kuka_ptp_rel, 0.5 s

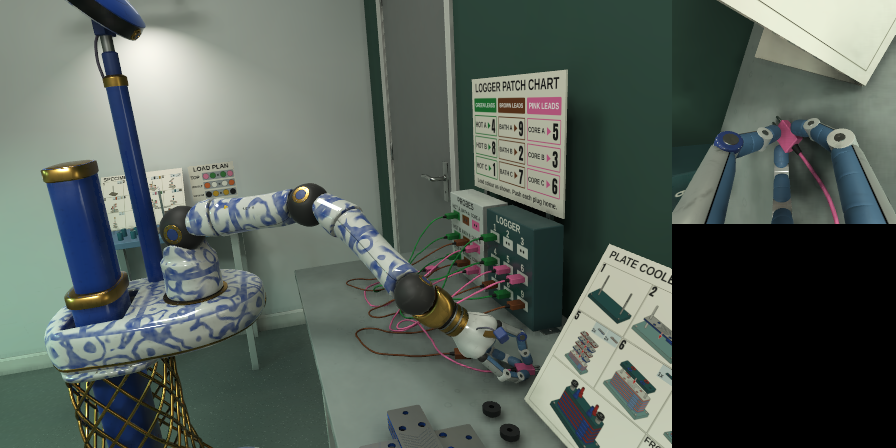R joints 22 77 -45 59 112 46 86, 693 -446 18, 75 -15 -64, -63 12 -76, 19, tips 0 -13 145, 18 7 147, -19 7 146. Torso joints 527. Base. Camera 257 -1191 547, 14 95 -26, 98 -18 -10

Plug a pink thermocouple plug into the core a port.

PTP_REL {A1 -3.61, A2 -5.56, A3 -0.50, A4 6.93, A5 -1.09, A6 0.62, A7 -0.76}
GRIP(9.1)
SET_thumb({thumb_x 0.0, thumb_y 13.5, thumb_z -8.3})
SET_index({index_x -18.8, index_y -11.1, index_z -16.6})
SET_middle({middle_x 19.0, middle_y -10.6, middle_z -15.5})
